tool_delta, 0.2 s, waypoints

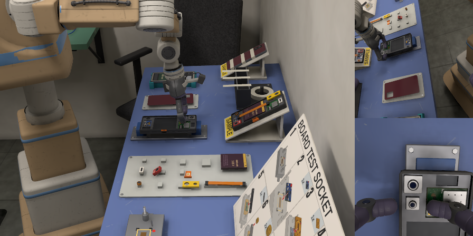R -24 760 1268, 14 99 -2, -7 0 -100, 30, tips 0 -26 130, 0 21 130. L -236 499 1537, 17 67 -73, -93 35 11, 126, tips 0 75 146, 0 -74 147. Base. Camera 800, -3 51 86, 100 6 0

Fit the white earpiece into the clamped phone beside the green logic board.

R501500495500500500497t500503500i500501500 L500500500500500500500 B500500500
